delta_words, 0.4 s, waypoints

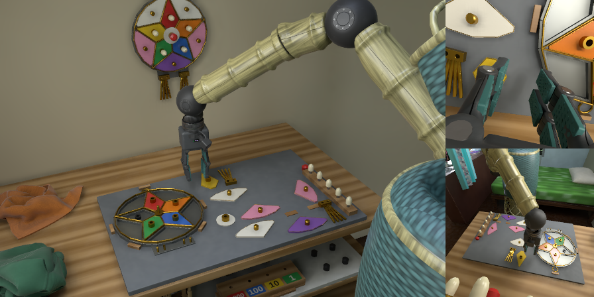R -103 758 1214, 0 100 -2, -96 -1 -27, 40. Camera 1626, -1 49 87, 100 3 0

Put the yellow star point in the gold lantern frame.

R right 32 down 14 away 50 ccw 2
